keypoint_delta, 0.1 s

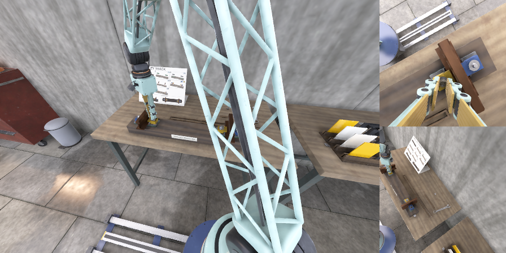R -234 465 633, 0 100 0, -67 0 74, 18. Base. Head -20 42. Camera 597, 0 66 75, 100 0 0

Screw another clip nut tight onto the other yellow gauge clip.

R500500500485500502515500498 B500500500
